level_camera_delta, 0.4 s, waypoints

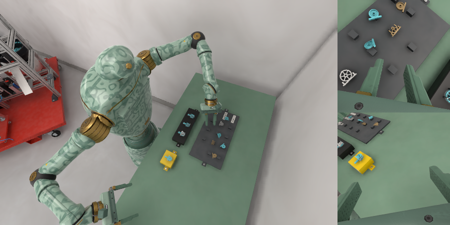R -222 745 33, 78 55 30, 33 5 -94, 110. L 177 833 431, 1 81 -58, -100 0 -3, 34. Base. Camera 916, -7 85 53, 100 8 0

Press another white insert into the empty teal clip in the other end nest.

R500500500 L563518517500549500500 B500500500
